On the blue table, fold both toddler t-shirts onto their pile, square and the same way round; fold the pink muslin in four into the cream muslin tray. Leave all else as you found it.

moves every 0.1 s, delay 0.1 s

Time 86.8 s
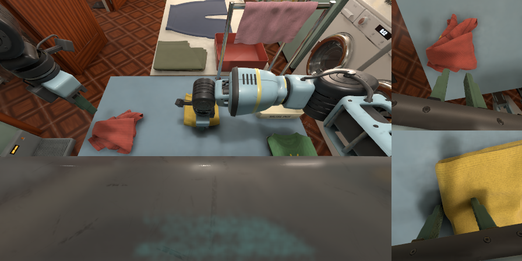C563 R508628326500599514499486599046e581559303 L419582310500600500591500458028e363529258 E500563

R500501502
R500501502500500500490
R500501502499500500490
R500501502499500500495
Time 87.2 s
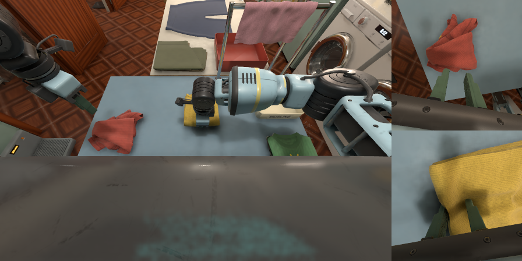C563 R508628327500599515499485599030e581558303 L419582310500600500591500458028e363529258 E500563

R500501502
R500502502500500500493
R500502502
R500502502499500500492
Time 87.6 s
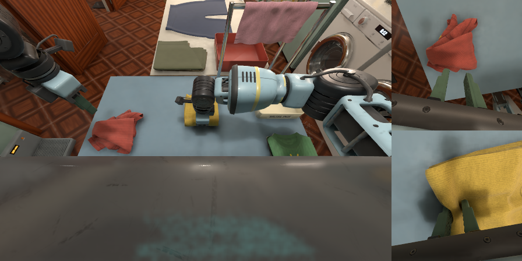C563 R507627328500599515499485599019e581558303 L419582310500600500591500458028e363529258 E500563

R501502502
R501502502499500500494
R501502503500500500494
R500503503500500500495
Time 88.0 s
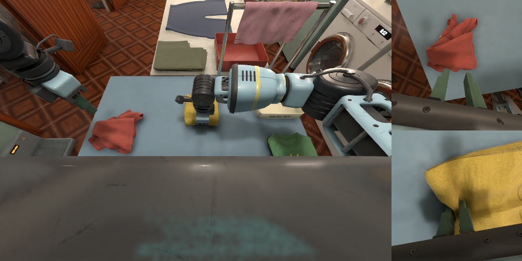C563 R508627329500599514499486599009e581558303 L419582310500600500591500458028e363529258 E500563

hold
hold
hold
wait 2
R501496501499500500500e499494502
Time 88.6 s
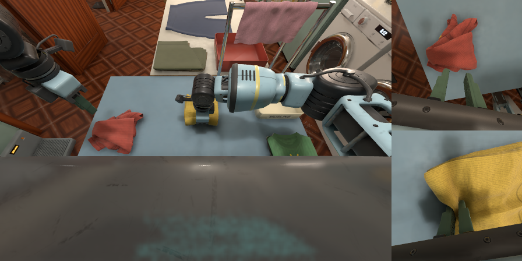C563 R507627330500599514499486599008e580558303 L419582310500600500591500458028e363529258 E500563

R501490502497500500500
R500482504496500500500
R500475504495500500500
R500472506496500500500
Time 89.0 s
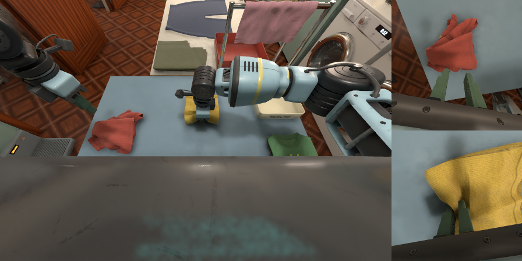C563 R508620331500600509499491600008e580554304 L419581310500600500591500458028e363529257 E500563

R500472507496500500500
R499473509497500500500
R500474511497500499500
R500475512497500499500
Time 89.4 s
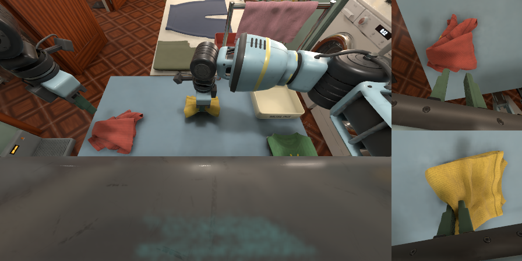C563 R508610334499600505500495600008e580550305 L419581310500600500591500458028e363529257 E500563

R500474512497500500500e495484502
R500474512497500500500
R500474512498500500500
R499475511
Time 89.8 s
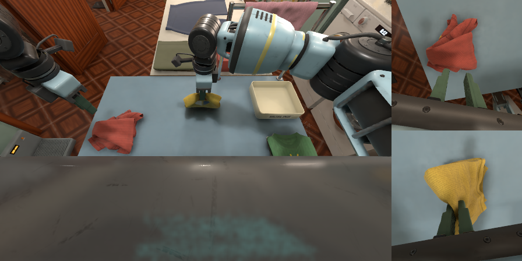C563 R508598340500600500499500600008e577543306 L419582310500600500591500458028e363529258 E500563

R499473511
R500473510
R500472510
R500473507500501500500
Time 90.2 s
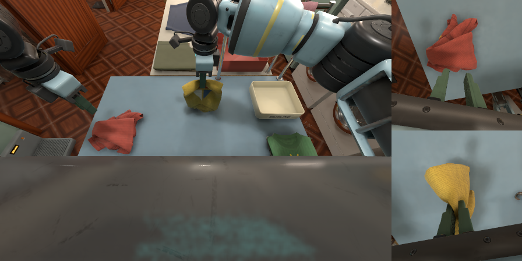C563 R508587344500600500500500600008e575538307 L419582310500600500591500458028e363529258 E500563

R501473503500503500500e499483499
R505474499500508500500
R508474496499511500500
R508479494499510500500
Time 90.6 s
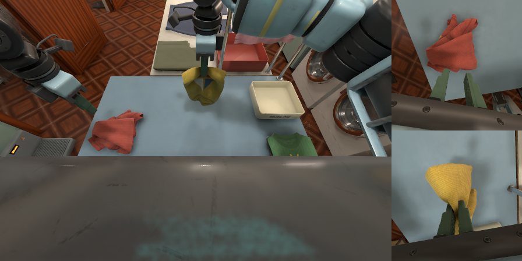C563 R509574345500600500510500600008e575530306 L419582310500600500591500458028e363529258 E500563

R507485494500508500500
hold
R501498499
hold
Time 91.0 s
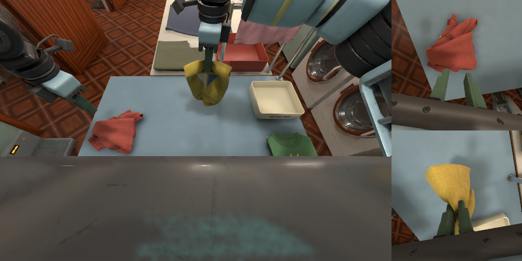C563 R511570343500600500517500599008e577529306 L419582310500600500591500458028e362529258 E500563

R500500500
hold
hold
hold
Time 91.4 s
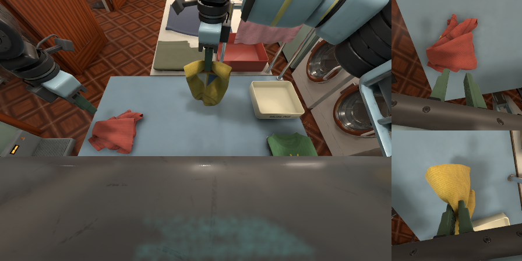C563 R511570343500600500516500599008e577529306 L419582310500600500591500458028e363529257 E500563

hold
hold
hold
hold
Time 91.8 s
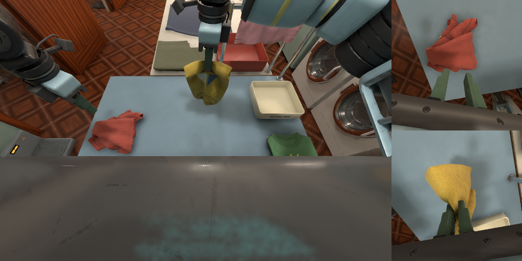C563 R511570343500600500516500599008e577529306 L419582310500600500591500458028e363529257 E500563

hold
hold
hold
hold
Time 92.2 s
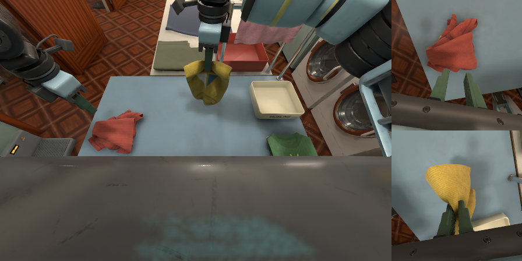C563 R511570343500600500516500599008e577529306 L419582310500600500591500458028e363529257 E500563

hold
hold
hold
hold
hold
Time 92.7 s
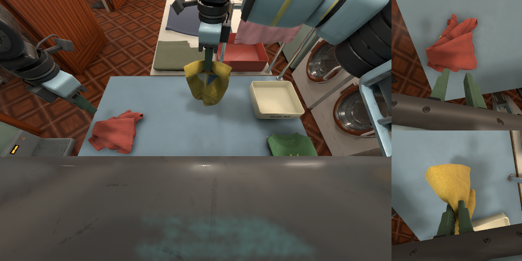C563 R511570343500600500516500599008e577529306 L419582310500600500591500458028e363529257 E500563

hold
hold
hold
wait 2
B494504500
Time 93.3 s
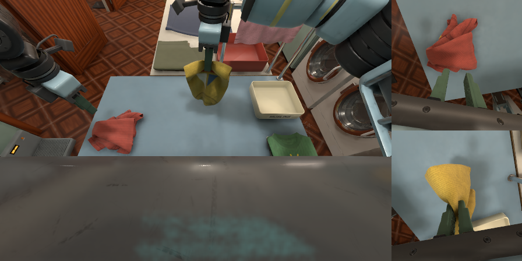C563 R511570343500600500516500599008e577529306 L419582310500600500591500458028e363529257 E500563

B484512500
B472520499
B463526499
B458529499
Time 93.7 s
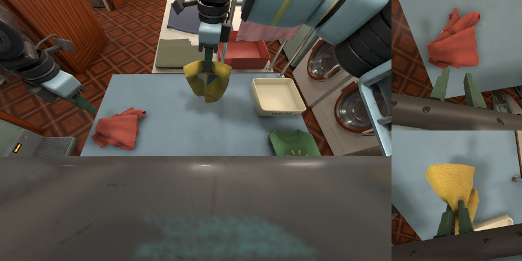C563 R511571343499600500516500599008e576529305 L419582309500600500591500458028e362529256 E500563

B458529499
B463526499
B472521499
B483512500
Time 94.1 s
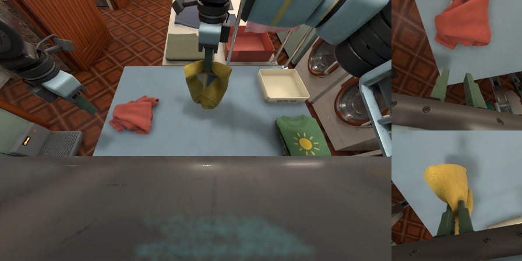C563 R511570343500600500516500599008e577529306 L419582310500600501591500458028e363529258 E500563

hold
hold
hold
hold
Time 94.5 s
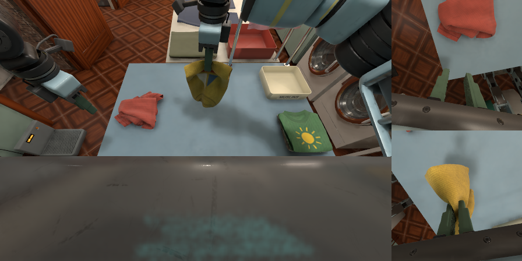C563 R511570343500600500516500599008e577529305 L419582310500600500591500458028e362529257 E500563

hold
hold
hold
hold
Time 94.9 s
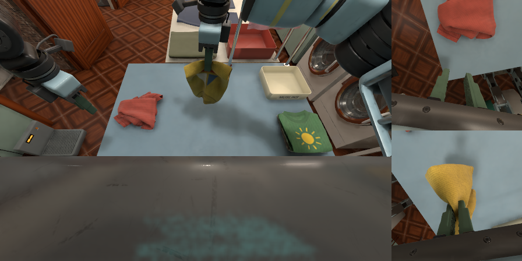C563 R511570343500600500516500599008e577529306 L419582310500600500591500458028e363529258 E500563

hold
hold
R504500500500504500500
R509500500500508500500
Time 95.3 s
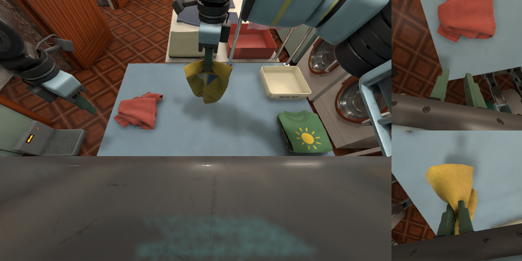C563 R511570343500600500517500599008e578529306 L419582310500600500591500458028e363529258 E500563

R515499500500512500500
R519499499500515500500
R520499499500516500500
R520499499500517500500
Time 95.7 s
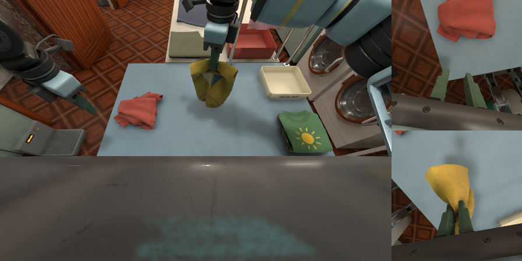C563 R517570343499600501532500595008e582529305 L419582310500600500591500458028e363529257 E500563

R520498500499517499500
R520499499499517499500
R520499499500517500500
R521499499500517500500
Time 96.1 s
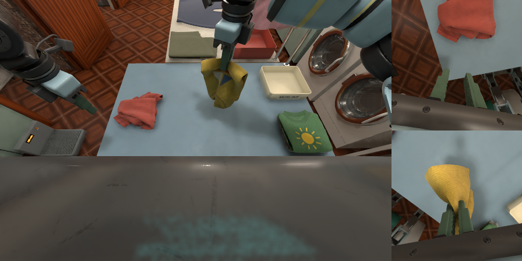C563 R525570342500600500554500584008e589529303 L419582310500600500591500458028e363529257 E500563

R521499499500517500500e516497494
R520499499500517500500e516495493
R520499499500517500500
R520499499500517499500
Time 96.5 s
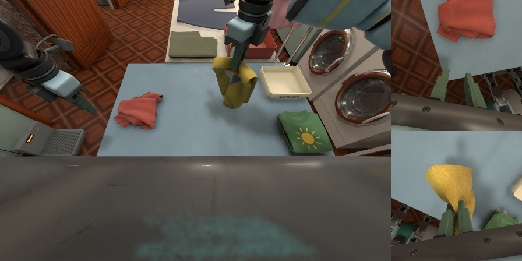C563 R535569342500600500576500565008e599528299 L419582310500600500591500458028e363529257 E500563

R520500499500516499500
R520500499500516500500
R521499499500517500500
R521500499500517500500
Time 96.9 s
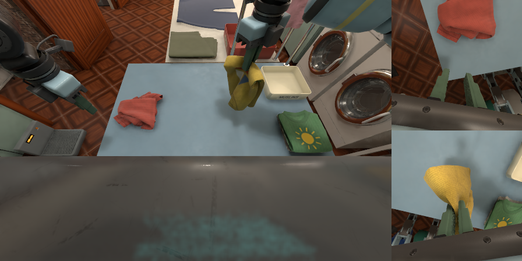C563 R544569341500600500589500545008e605529296 L419582310500600500591500458028e363529257 E500563

R520500499500517501500
R520500498500517501500
R520500498501517502500
R520500498501516502500
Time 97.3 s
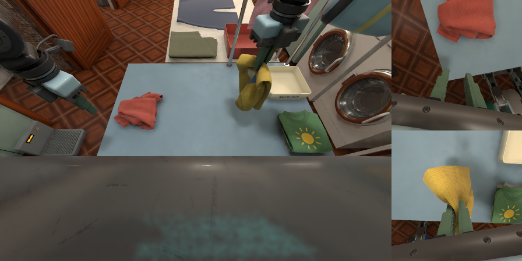C563 R553569341498600500598502521008e612530292 L419582310500600500591500458028e363529257 E500563

R521500498500516502500
R521500498500517502500
R521500498500517502500e515498487
R519499498500516502500
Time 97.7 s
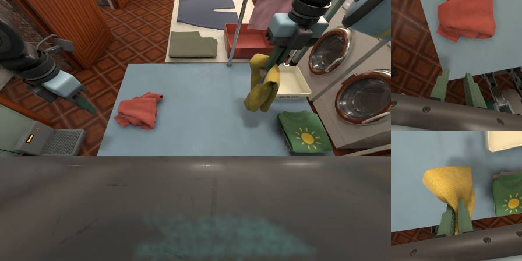C563 R561569340495600502600505500008e617531288 L419582310500600500591500458028e363529257 E500563

R512499499501510501500
hold
hold
hold
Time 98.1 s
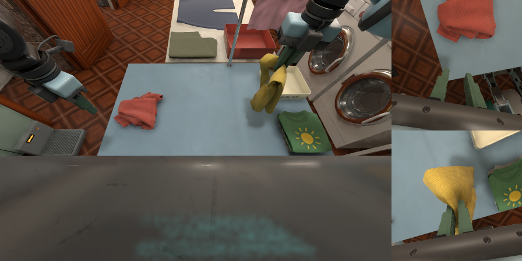C563 R566570340494600503599506485007e621531284 L419582310500600500591500458028e362529258 E500563

hold
R508500499500507501500
R517500498500514502500
R521500497500517502500
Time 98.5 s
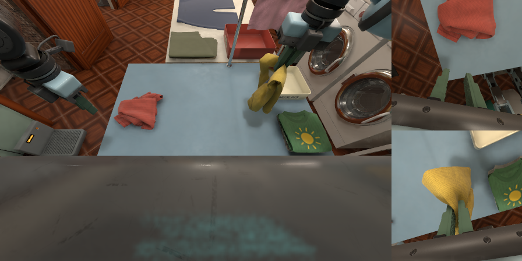C563 R567570340494600503598507482007e622531283 L419582310500600500591500458028e363529258 E500563

R521500497500517502500
R520500498501517502500
R520499498501517502500
R520499497500517502500
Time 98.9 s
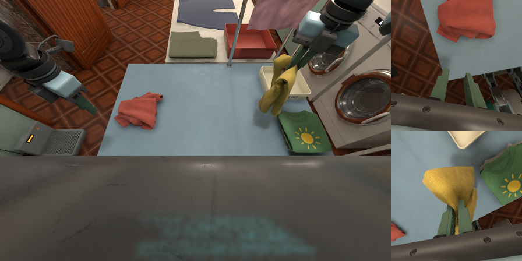C563 R577570338491599506589511456007e629532276 L419582310500600500591500458028e363529258 E500563

R520500497500517502500
R520500497500517502500
R520500498501516502500
R519500498502516501500
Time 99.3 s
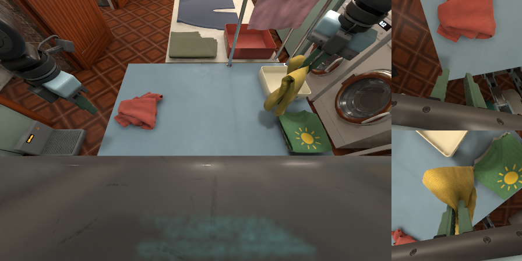C563 R586570337490599509575513435007e634533270 L419582310500600500591500458028e363529258 E500563

R518500497503517501500
R518500497503517501500
R519501497503516502500
R519501497503516502500
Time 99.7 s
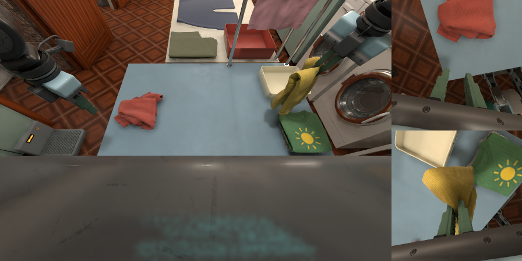C563 R593570336491599514559517421007e637534265 L419582310500600500591500458028e363529258 E500563

R518501497503516501500
R518501496504516501500
R518501497504517501500
R518501496503517501500
